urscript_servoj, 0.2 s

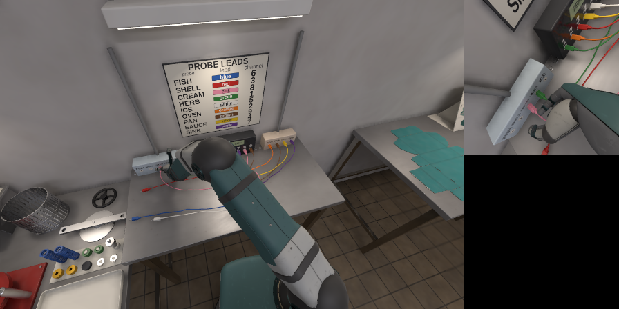R joints -44 55 90 -9 124, 564 513 946, 23 91 -33, 53 -41 -74, 13, tips 15 27 124, 15 67 125, 6 43 74. Torso joints 710. Base. Head 0 48. Camera 19 173 1661, 67 -1 -74, -1 -100 0
servoj([-0.7674, 0.9526, 1.5739, -0.1602, 2.1643])
rq_move(220)
set_thumb([0.015, 0.027, 0.124])
set_index([0.015, 0.067, 0.125])
set_middle([0.006, 0.043, 0.074])
set_torso([0.710])
set_base([0.000, 0.000, 0.0000])
set_head([-0.0086, 0.8391])

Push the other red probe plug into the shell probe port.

servoj([-0.7670, 0.9294, 1.6096, -0.2008, 2.0141])
rq_move(219)
set_base([0.000, 0.000, 0.0001])
set_head([-0.0086, 0.8373])
